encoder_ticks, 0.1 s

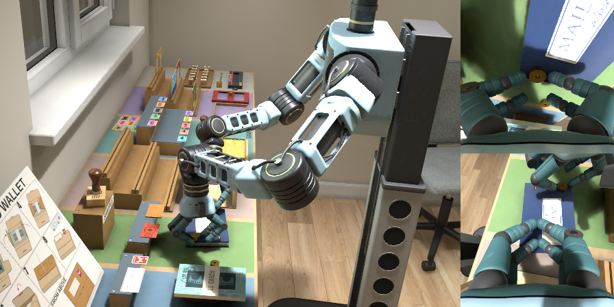R joints 29 6 -54 81 64 -68 30, 379 140 44, -18 68 -71, 97 25 0, 0, tips 18 -6 130, 19 7 130, -19 8 130, -19 -5 130. L joints 37 55 -64 104 55 -89 74, 394 283 14, -8 15 -98, -89 -46 0, 26, tips 19 21 109, 19 -21 109, -19 -22 109, -19 22 108. Torso joints 711. Base. Camera 208 1393 795, 10 -90 -42, -99 -13 6
2375,2116,1430,2966,2777,1279,2390,0,18,-6,130,19,7,130,-19,8,130,-19,-5,130,2474,2669,1319,3236,2673,1038,2888,26,19,21,109,19,-21,109,-19,-22,109,-19,22,108,711,0,0,2048

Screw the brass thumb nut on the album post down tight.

2375,2115,1429,2962,2778,1279,2389,0,18,-5,129,19,3,129,-19,5,129,-19,-3,129,2473,2666,1318,3232,2672,1041,2886,29,19,22,110,19,-22,109,-19,-21,108,-19,22,109,711,0,0,2048
